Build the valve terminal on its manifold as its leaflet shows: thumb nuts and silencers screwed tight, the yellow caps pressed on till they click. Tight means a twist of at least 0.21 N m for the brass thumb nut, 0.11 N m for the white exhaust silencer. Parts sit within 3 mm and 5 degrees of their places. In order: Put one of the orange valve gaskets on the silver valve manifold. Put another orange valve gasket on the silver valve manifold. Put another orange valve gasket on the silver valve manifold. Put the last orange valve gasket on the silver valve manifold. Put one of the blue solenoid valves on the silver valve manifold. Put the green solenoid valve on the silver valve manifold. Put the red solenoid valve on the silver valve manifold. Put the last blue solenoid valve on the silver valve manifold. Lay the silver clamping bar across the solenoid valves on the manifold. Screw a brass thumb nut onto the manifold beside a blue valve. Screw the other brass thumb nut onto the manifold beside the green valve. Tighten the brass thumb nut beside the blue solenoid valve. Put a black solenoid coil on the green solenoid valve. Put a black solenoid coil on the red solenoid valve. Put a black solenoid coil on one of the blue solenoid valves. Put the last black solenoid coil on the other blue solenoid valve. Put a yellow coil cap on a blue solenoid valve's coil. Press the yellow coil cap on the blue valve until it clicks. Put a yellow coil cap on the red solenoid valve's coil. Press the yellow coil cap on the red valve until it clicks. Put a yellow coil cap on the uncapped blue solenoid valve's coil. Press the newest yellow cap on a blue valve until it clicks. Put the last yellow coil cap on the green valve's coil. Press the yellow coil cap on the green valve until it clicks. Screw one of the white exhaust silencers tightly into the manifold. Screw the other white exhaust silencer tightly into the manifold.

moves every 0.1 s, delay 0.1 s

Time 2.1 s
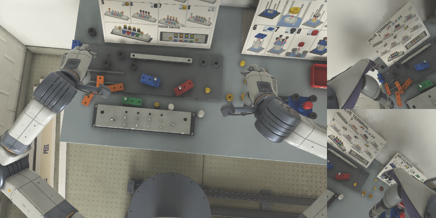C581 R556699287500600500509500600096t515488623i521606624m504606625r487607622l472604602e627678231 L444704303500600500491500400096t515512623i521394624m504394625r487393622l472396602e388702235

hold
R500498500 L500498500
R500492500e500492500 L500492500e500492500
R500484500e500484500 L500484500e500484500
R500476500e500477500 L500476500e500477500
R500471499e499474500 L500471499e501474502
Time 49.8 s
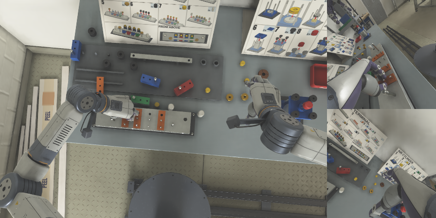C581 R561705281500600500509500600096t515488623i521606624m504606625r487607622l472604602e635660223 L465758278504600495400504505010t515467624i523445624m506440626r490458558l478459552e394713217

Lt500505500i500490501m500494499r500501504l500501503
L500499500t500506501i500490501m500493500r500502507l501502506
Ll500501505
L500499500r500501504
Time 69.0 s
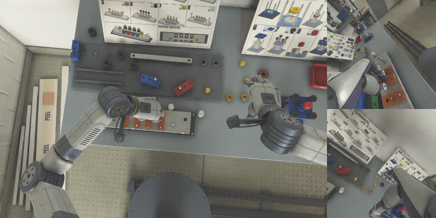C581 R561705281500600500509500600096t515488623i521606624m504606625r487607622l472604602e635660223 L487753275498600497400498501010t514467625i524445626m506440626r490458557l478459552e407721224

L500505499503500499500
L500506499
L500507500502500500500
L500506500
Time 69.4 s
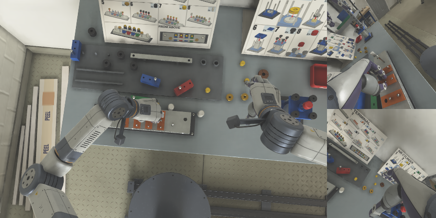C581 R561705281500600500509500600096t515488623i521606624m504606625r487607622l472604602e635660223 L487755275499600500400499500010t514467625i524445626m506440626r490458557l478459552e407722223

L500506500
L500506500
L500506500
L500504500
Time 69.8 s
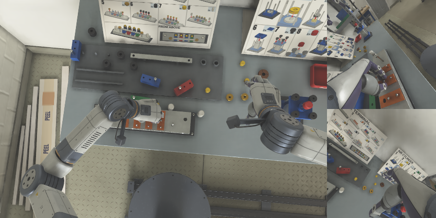C581 R561705281500600500509500600096t515488623i521606624m504606625r487607622l472604602e635660223 L487757275499600501400499500010t514467625i524445626m506440626r490458557l478459552e407722222

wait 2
Lt501493498i499502499m500503498r500500501l500500501
L500500500t501498499i500497500m500499499r500501502
Lt501504500i501490500m500494500r500501506l501502505
Lt501506500i501489500m500493500r500501505l500501503
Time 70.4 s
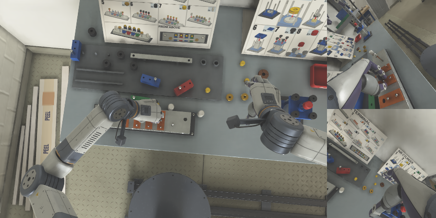C581 R561705281500600500509500600096t515488623i521606624m504606625r487607622l472604602e635660223 L487758275499600501400499500010t514467624i524445625m506440625r490458558l478459553e407722222

Li500490500
L500499500i499496500r500500502l500500502
L500494500r500500502
L500486502r500500502
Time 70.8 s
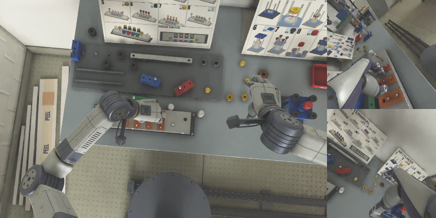C581 R561705281500600500509500600096t515488623i521606624m504606625r487607622l472604602e635660223 L487758275499600501400499500025t515473624i524433625m506433625r490459563l478460556e407722222

L500472509500502500500r500500502l500500502
L500463518500504500500t500506500i500494500m500494500
L500465533499508499500t500517500i500483500m500482500
L500474546499511499500t500528500i500472500m500475501l501500501
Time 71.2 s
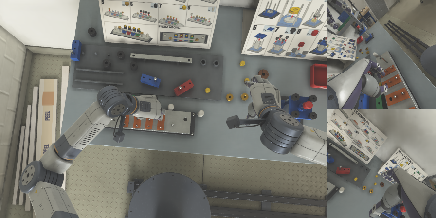C581 R561705281500600500509500600096t515488623i521606624m504606625r487607622l472604602e635660223 L487749278499600501400499502027t515474624i523432625m506432625r490459566l478461559e407720226

L501486555499513500500m500477500
L501495557500514500500
L501502555500513500500
L500506549500512500500
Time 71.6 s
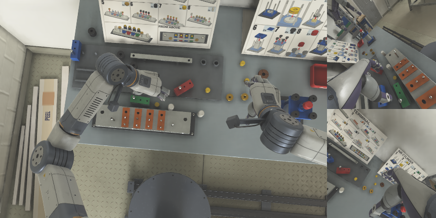C581 R561705281500600500509500600096t515488623i521606624m504606625r487607622l472604602e635660223 L487742298499600500402499518080t515501625i524405625m506406626r490459566l479461559e418713242

L500510534500508500500
L500512520500505500500
L500509508
hold
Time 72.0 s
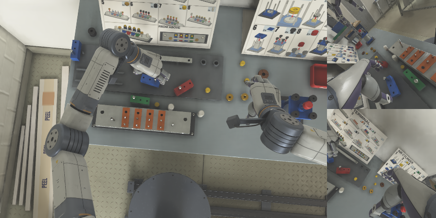C581 R561705281500600500509500600096t515488623i521606624m504606625r487607622l472604602e635660223 L487745312500600499405500530083t515502624i523405625m506404625r490459566l479461560e429707252

hold
hold
hold
hold
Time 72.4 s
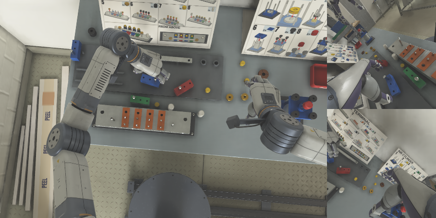C581 R561705281500600500509500600096t515488623i521606624m504606625r487607622l472604602e635660223 L487746313500600500405500530083t515502624i523405625m506404625r490459566l479461560e430707252

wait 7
L499508500
L499518500
L500529500
L500534500
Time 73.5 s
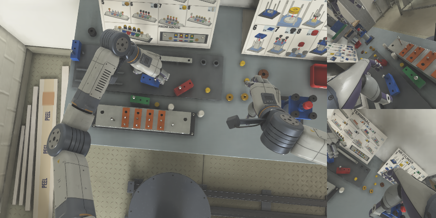C581 R561705281500600500509500600096t515488623i521606624m504606625r487607622l472604602e635660223 L486749313500600500405500530083t515502624i523405625m506404625r490459566l479461560e430708252

L500530499
L500521499t500494500i500506500m500506500
L500511500t500488500i500512500m500512500
L500505500i500512500m500512500
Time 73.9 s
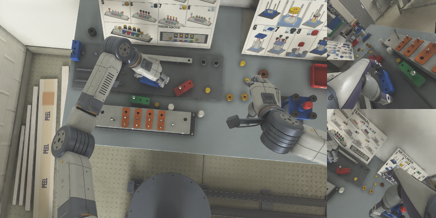C581 R561705281500600500509500600096t515488623i521606624m504606625r487607622l472604602e635660223 L487760313500600499405500530081t515501624i523406625m506405625r490459566l479461560e432711250

Lt500498500i500501500m500501500
Lt500490500i500503500m500502499r500500498l500500498
Lt501480499i499506500m500506499r500500497
Lt501476499i499510500m500509499l501500497
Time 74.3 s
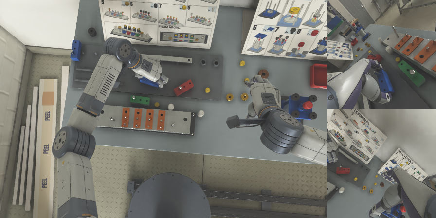C581 R561705281500600500509500600096t515488623i521606624m504606625r487607622l472604602e635660223 L487761313500600500405500530069t515496624i524412625m506411625r490459566l479461559e432711250

Lr500500497
Lt501476498i499514500m500513499r500500497l501500498
Ll500500498
Lr500500497l500500498
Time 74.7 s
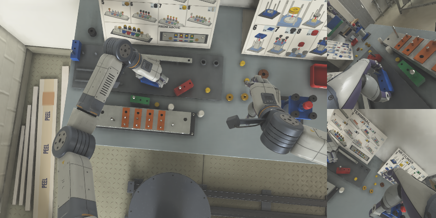C581 R561705281500600500509500600096t515488623i521606624m504606625r487607622l472604602e635660223 L487761313500600500405500530067t515493625i523412625m507412625r490460561l479460555e432711250

hold
L500497500m499513498r500499497l500499498
L500490500
L499476499500498500500
L497460496501493500500r499499498l500499498
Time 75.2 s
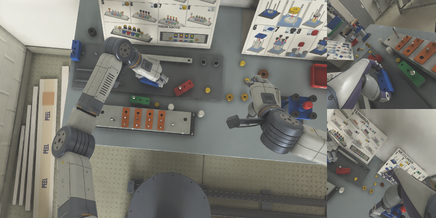C581 R561705281500600500509500600096t515488623i521606624m504606625r487607622l472604602e635660223 L487759312500600499405500530066t515494625i523412626m506412625r490459558l479459553e432711250

L493454490500485500500
L489460482500476500500
L485473477500469500500r500499499
L484487475500465500500
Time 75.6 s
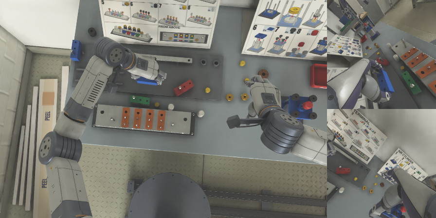C581 R561705281500600500509500600096t515488623i521606624m504606625r487607622l472604602e635660223 L484743308499600500400499508066t515494625i523412626m506412625r490458556l478459551e423711246

L484495475500464499500
L485499475500464499500
L485500476500464499500
L484501475500464500500
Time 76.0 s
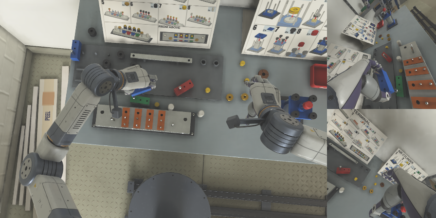C581 R561705281500600500509500600096t515488623i521606624m504606625r487607622l472604602e635660223 L478741299500600501408500461066t515494625i523412626m506412625r490458556l478459551e408716232

L484501475500464500500
L484501475500464500500
L485501476500464499500
L485502476499464499500
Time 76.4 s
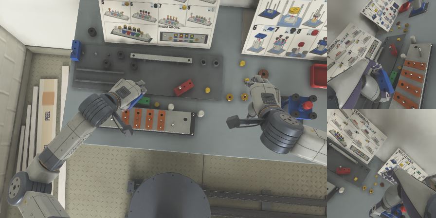C581 R561705281500600500509500600096t515488623i521606624m504606625r487607622l472604602e635660223 L471742289500600501436501423066t515494625i523412626m506412625r490458556l478459551e399718218

L485504475499464500500
L485507476499465500500
L487510480500470500500
L491513486500480500500
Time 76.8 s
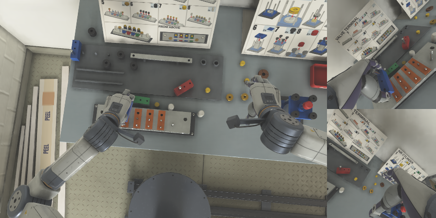C581 R561705281500600500509500600096t515488623i521606624m504606625r487607622l472604602e635660223 L466744280501600501478501403066t515494625i523412626m506412625r490458556l478459551e398722207

L496512493499490501500
L499508497
L500503500
hold
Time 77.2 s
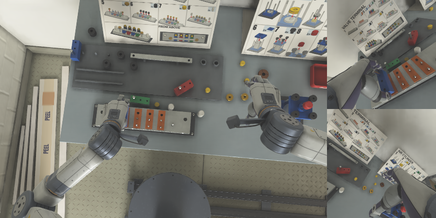C581 R561705281500600500509500600096t515488623i521606624m504606625r487607622l472604602e635660223 L464747277500600500491500400066t515494625i523412626m506412625r490458556l478459551e400726202

L500500500500500500500
hold
hold
L500499500
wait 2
L500500500
L501502501
L501504501501501499500
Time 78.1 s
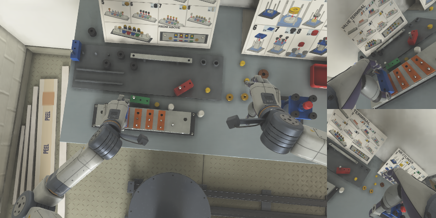C581 R561705281500600500509500600096t515488623i521606624m504606625r487607622l472604602e635660223 L464747277500600500491500400066t515494625i523412626m506412625r490458556l478459551e400726202

L501506500
L500506500
L500506500
L500505500
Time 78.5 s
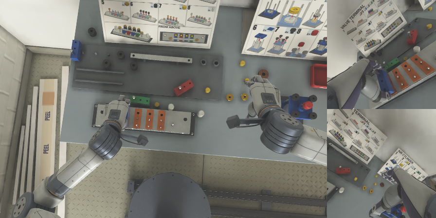C581 R561705281500600500509500600096t515488623i521606624m504606625r487607622l472604602e635660223 L464749277501600501490501400066t515494625i523412626m506412625r490458556l478459551e400726201

L500506500
L500506500
L500506500
L501505500
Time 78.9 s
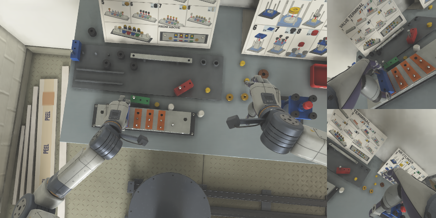C581 R561705281500600500509500600096t515488623i521606624m504606625r487607622l472604602e635660223 L464752277501600501490501400066t515494625i523412626m506412625r490458556l478459551e400726200

L501504500
L500503500
hold
hold
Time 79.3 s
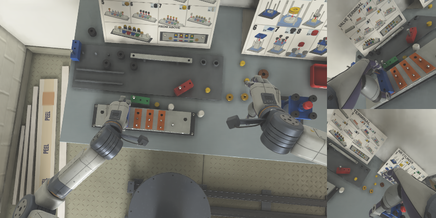C581 R561705281500600500509500600096t515488623i521606624m504606625r487607622l472604602e635660223 L464753277501600501490501401066t515494625i523413626m506412625r490458556l478459551e400727199

Lt500481499i500510500m500509499
Lt500494500i500503500m500503500
Lt500501500i500499500m500499500
Lt500503500i500497500m500497500
Lt500504500i500495500m500495500
L500499500
L500492500500499500500i500498500r500501502l500501501
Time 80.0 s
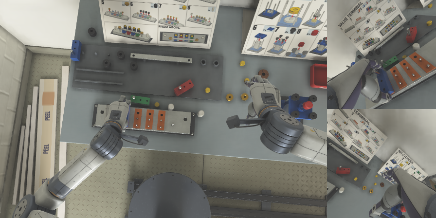C581 R561705281500600500509500600096t515488623i521606624m504606625r487607622l472604602e635660223 L464754277501600501490501400075t515498624i523408626m506408625r490458556l478459551e400727199

L501486500r500503503l501503503
L501488501r500502506l500502505e490487514
Lr500501504l500501503e480474519
Lr500500503l500500502e474466521
